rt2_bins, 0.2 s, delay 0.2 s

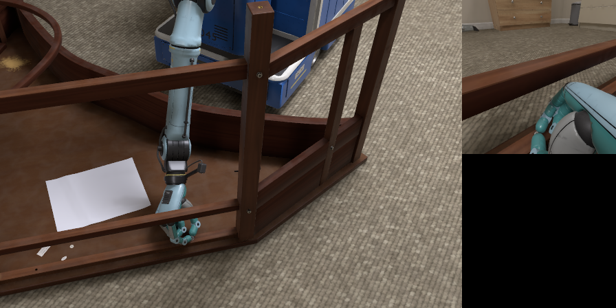R 973 313 41, 4 56 -83, 100 -7 0, 0, tips 20 44 128, 22 66 130, 8 52 85, -11 48 76, -25 47 68. Camera 1666 824 1287, -60 -34 -72, -51 86 2

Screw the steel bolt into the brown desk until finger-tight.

0 128 128 128 128 128 99 255 128 128 128 128 128 128 128 128 126 127 128 127 128 128 127
